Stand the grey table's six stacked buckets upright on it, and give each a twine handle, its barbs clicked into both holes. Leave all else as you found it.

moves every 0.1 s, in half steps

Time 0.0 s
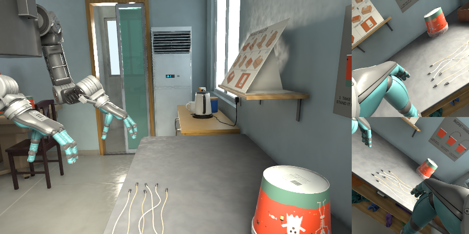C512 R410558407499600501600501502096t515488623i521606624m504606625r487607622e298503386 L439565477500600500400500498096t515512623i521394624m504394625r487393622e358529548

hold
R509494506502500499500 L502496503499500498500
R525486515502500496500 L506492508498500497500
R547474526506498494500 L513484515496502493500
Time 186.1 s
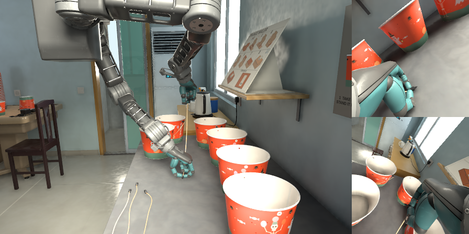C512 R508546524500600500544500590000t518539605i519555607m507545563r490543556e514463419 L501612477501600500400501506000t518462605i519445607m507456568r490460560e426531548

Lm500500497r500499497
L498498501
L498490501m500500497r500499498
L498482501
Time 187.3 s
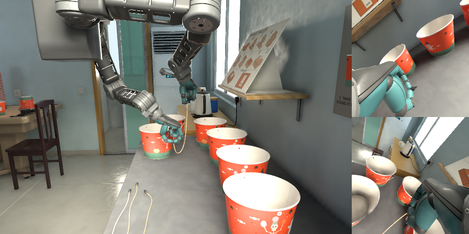C512 R508546524500600500544500590000t518538605i519555607m507545563r490543556e514463419 L491580500507600502401507487000t518462605i519445607m507455563r490458556e414527572

R514506510500502500500 L479442616503470491500e449472571
R530510519503506498500 L479446618502470489500e448466569
R536524536513516494500 L475452621502468489500e445458569
R538540552522526490500 L471458621502468489500e446452566
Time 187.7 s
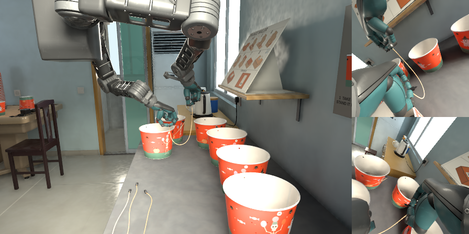C512 R514550530503600506551493586000t518538605i519555607m507545563r490543556e514467422 L486568526514599505407515465000t518462605i519445607m507455563r490458556e403520587

R533552560528534488500 L469464622504470488500e444444564
R527554561532536486500t501515493i505481483 L468470623505470489500e446436563
R516546552525530488500 L468476623503470491500e451428560
R509534538516520492500 L468480623502472489500t503483490i504519486r500499500e454422557
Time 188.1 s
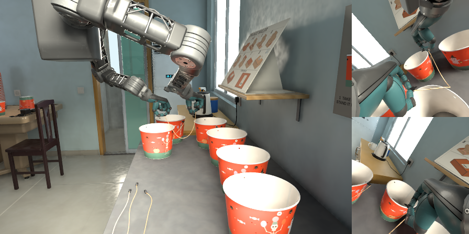C512 R520560543515596522567474569000t518538605i519555607m507545563r490543556e507487429 L479562553520597511419523446000t518462605i519445607m507455563r490458556e391505601

R505518521509510496500 L469486625502472489500e459416554
L471490626503474491500
L475494623503478493500
R500502500 L477498619501484494500
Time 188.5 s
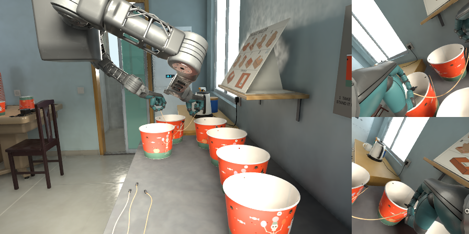C512 R520561544516596525569471566000t518538605i519555607m507545563r490543556e505491431 L474560581524596516432529433000t518462605i519446607m507455563r490457556e383486612

R496506501 L482504584499492496500
R487512499501498502500 L489512541
R466530492505496504500 L491530494497502495500
R441546487506496506500e483534485 L484546462494504494500
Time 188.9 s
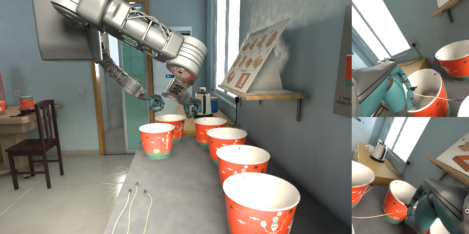C512 R515566544514595527568471567000t518538605i519555607m507545563r490543556e504493430 L471565587528595514433530432000t518462605i519446607m507455563r490457556e381478614

R416548472504496507500e479538476 L469546429494504494500
R406538457503496505500e478538464 L456536407497504495500
R400530445e479538459 L448526395
R399524443e479536461 L446520399
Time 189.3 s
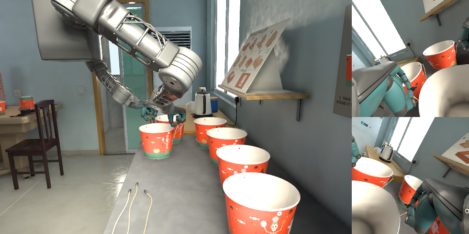C512 R494573534510595529568471568000t518538605i519555607m507545563r490543556e500502423 L461572567530595511432530433000t518462605i519446607m507455563r490457556e378490608

R419516456e481526472 L456512421
R445510469e485516481 L470508445
R475504485e493508490 L486504473
R492502496
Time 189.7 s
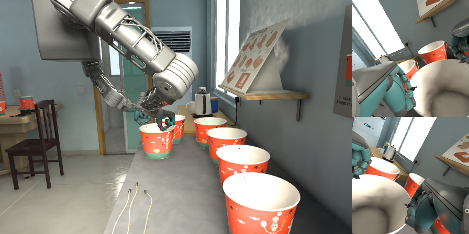C512 R484575528511595530568471568000t518538605i519555607m507545563r490543556e496506418 L456573557531595511433530433000t518462605i519446607m507455563r490457556e375498603

R500500500500500500500 L501500502498500501500
hold
R500500500
R502500499 L497500502
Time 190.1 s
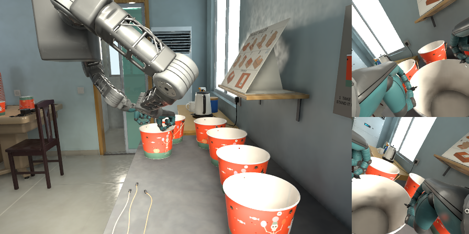C512 R484575528511595530568471568000t518538605i519555607m507545563r490543556e496506418 L456573557530595511432529432000t518462605i519446607m507455563r490457556e375498603

R514496493 L486500519500496500500
R528494484 L471500536500492500500
R533502478502506499500 L469506540500490500500
R530512477502512499500 L474514532500486500500i504519485
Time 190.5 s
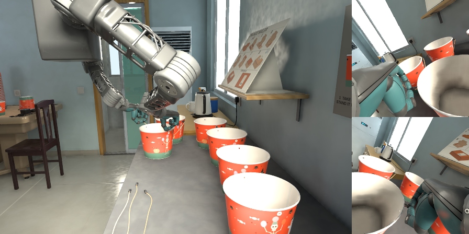C512 R489575525512595530569471566000t518538605i519555607m507545563r490543556e497505414 L450574564529595513437529428000t518462605i519446607m507455563r490457556e374493605

R519524482500516500500e491512497 L483524518500484500500
R510530493500516500500e488516511 L494532509500484500500t503481487i504519486e504526485
R503528501500510500500 L499528503
R499522503i505481482 L503520501503496501500
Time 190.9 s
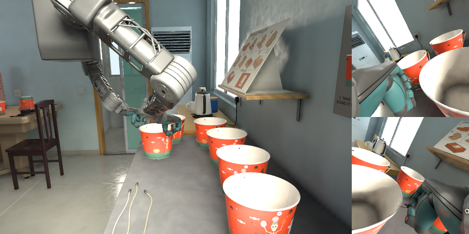C512 R491581523514595529575471559000t518538605i519555607m507545563r490543556e495508415 L449580566528595515443529423000t518462605i519446607m507455563r490457556e374496603

R499512503 L502512499
R497504502 L502504496500500500500
R488500511 L512500489
R477500520 L523500480
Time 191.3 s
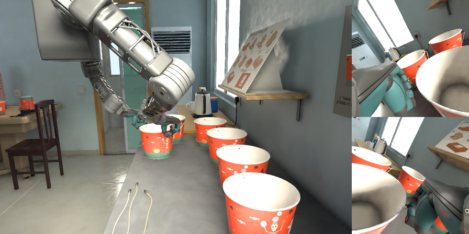C512 R489582525514595529575471559000t518538605i519555607m507545563r490543556e494509416 L451581564528595516444530423000t518462605i519445608m507455563r490457556e374499602

R484500516 L518500483
R493500507
Rt503514494
hold
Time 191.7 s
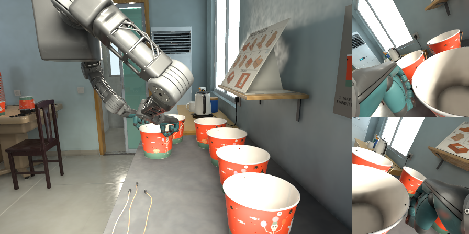C512 R488582526515595528575471559000t517538605i519555607m507545563r490543556e493510418 L452581563528595516444530423000t518462605i519445608m507455563r490457556e375501600

hold
hold
hold
hold
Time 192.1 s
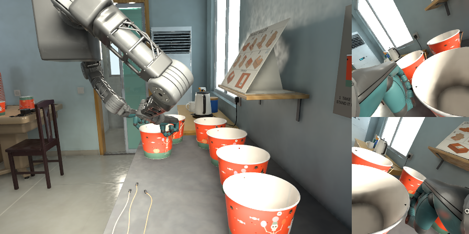C512 R488582526515595529575471559000t517538605i519554607m507545563r490543556e493510418 L452581563528595516444530423000t518462605i519445608m507455563r490457556e375501600

R495500503
hold
hold
hold
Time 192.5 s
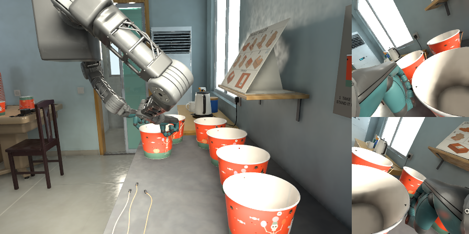C512 R488582526515595529575471559000t517538606i519554606m507545563r490543556e493510418 L452581563528595516444530423000t518462605i519445608m507455563r490457556e375501600

hold
R492502503505508504500 L503500493497492495500
R488502503507516507500 L505502489494486492500
R482504505507516507500 L507502486494484492500
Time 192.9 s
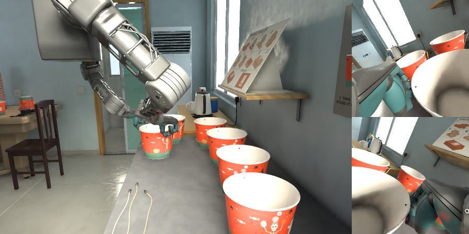C512 R488582526514594530580471552000t516538606i519554606m507545563r490543556e491512418 L452582562530594516450530419000t517462605i519445608m507455563r490457556e374503599

R481502511509514506500 L510502483494486492500
R478500515508510504500e487512516 L513500484496492493500
R479502512 L512500485498496497500
R478502515501500502500 L514500485
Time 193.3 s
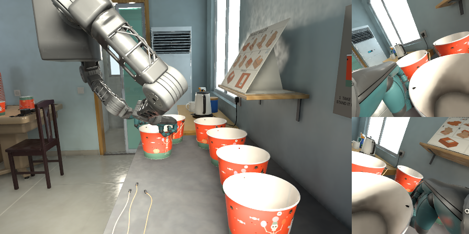C512 R487582528515593533584471545000t514539605i519555606m507545563r490543556e489514420 L454582561532593516456530415000t514461604i519445608m507455563r490457556e374506596

R477502513t506517489i504483489 L513500484
L512500485497500499500
hold
R483502507497492499500 L506500491500506500500
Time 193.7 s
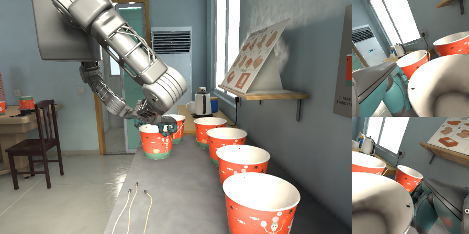C512 R487582528515593533584471545000t513540604i519555607m507545563r490543556e488514420 L454582561532593515456529415000t513460604i519445608m507455563r490457556e374507595

R488500503496488498500 L502498496502510503500
R492500503493484497500 L502498499504512507500
R496500501492484496500 L501498502506514508500
R497500502495490496500
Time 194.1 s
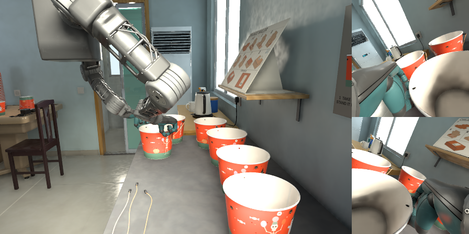C512 R487582528514594530579471554000t515539605i519555607m507545563r490543556e491512419 L454581561530594515448529420000t515461605i519445608m507455563r490457556e375504598

R497500502
hold
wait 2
Rt503509495i502490494 L502500499t502490495i502511494
R498500501t500499500i500499500 L500500500t499500500i500501500
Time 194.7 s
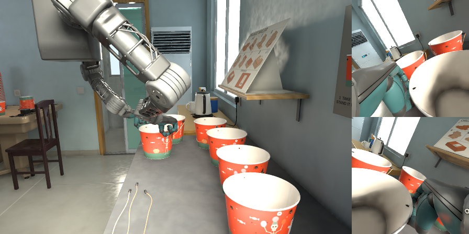C512 R487582528514594530579471555000t515539605i519555607m507545563r490543556e491512419 L453581561530594515448529420000t514461605i519445608m507455563r490457556e375504598

Rt500498500i500502500 L498500501t500502500i500498500
R501502497t500496502i499504500 L497500502t500504501i499496500
R504502495t501492502i499510500m500499503r500499502 L494502506t501509501i499490499m500501503r500501502
R509500492t502490502i499510500m500499506r500499505 L491500508t502510502i498489499m500501507r500502506
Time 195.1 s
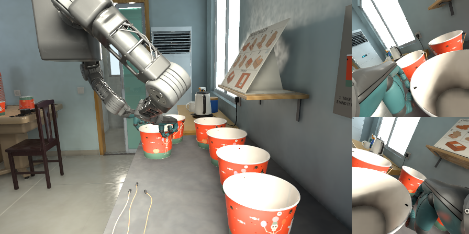C512 R487582527514594530578471555006t515532607i518563608m507545564r490543557e491512419 L453581562529594515447529420007t515468606i518438608m507456565r490458557e374503599

R512490489t502494501i499506500r500499505 L488490511t502506501i499494500m500502507r500503507
R513480487t502498499m499500506r500499505 L486480512t502501500m500500506r500502506
R506462484t501500499i500499500m499500505r500499505e518480480 L485464506m500500505r500501504
R492448481m500499505r500498504e520478479 L483448492i500501500r500500503
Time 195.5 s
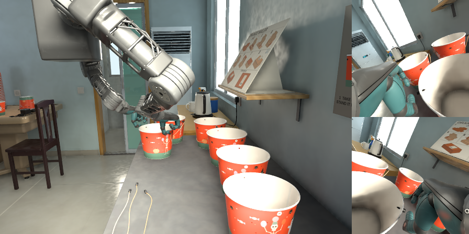C512 R489576524514594530578471555012t517528606i517566608m506544572r490541564e494509415 L449575564530594515447529420011t517471606i517434608m507457573r490460564e373498602

R471446469m500500502r500499503e511484471 L471446471
R455456458m500500502e501494466 L463454453500502500500
R457478454m500500501e496498466 L482474452501506502500
R470500455498502501500 L511490463501512504500
